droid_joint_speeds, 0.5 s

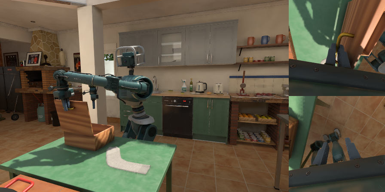R joints 121 71 -120 139 -84 83 -100, 297 -254 202, 0 0 -100, -25 -97 0, 43. L joints 100 23 -89 54 102 -103 -24, 577 181 293, -12 -8 -99, -83 -54 14, 8. Torso joints 419. Base. Camera 705 1306 498, -52 -84 -13, -85 53 -1

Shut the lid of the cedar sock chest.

[0.00, 0.00, 0.00, 0.00, 0.00, 0.00, 0.00, 0.61, 0.03, 0.11, 0.05, 0.40, 0.04, 0.00, 0.30, 0.96, 0.000, 0.000, 0.000, 0.000]
